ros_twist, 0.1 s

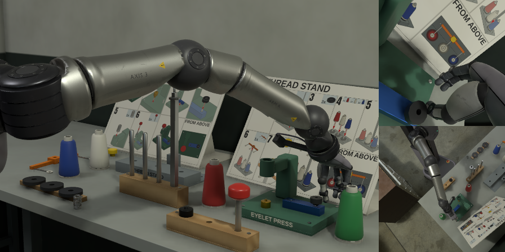R 594 -521 58, 0 0 -100, 90 -43 0, 29, tips 13 22 103, 20 64 105, 5 65 105, -9 34 55. Base. Camera -644 -742 461, 89 40 -20, 41 -91 1

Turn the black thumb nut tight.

twist: {linear: {x: -0.024, y: 0.055, z: -0.001}, angular: {x: 0.00, y: -0.03, z: 0.22}}
gripper: {position: 0.037}
thumb: {thumb_x: -0.005, thumb_y: -0.016, thumb_z: 0.002}
index: {index_x: 0.000, index_y: 0.000, index_z: 0.000}
middle: {middle_x: 0.000, middle_y: 0.000, middle_z: 0.000}
ring: {ring_x: 0.000, ring_y: 0.000, ring_z: 0.000}
cmd_vel: {linear: {x: 0.000, y: 0.000}, angular: {z: 0.00}}
